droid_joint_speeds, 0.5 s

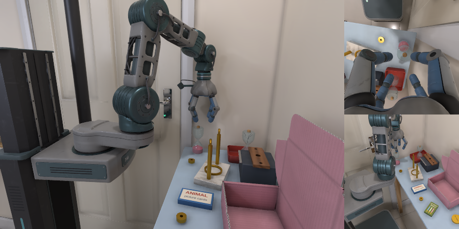R joints 12 -59 5 113 1 61 1, 449 209 175, 1 0 -100, 70 71 1, 66, tips 0 -42 157, 42 0 158, 0 43 157, -43 0 158. Torso joints 569. Base. Camera 387 -638 406, -8 96 -26, 100 8 0

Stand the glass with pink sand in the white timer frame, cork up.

[-0.01, -0.06, 0.02, 0.13, 0.00, -0.15, 0.02, 0.59, 0.000, 0.000, 0.000, 0.000, 0.000, 0.000, 0.000, 0.000, 0.000, 0.000, 0.000, 0.000, 0.000, 0.000, 0.000, 0.000]
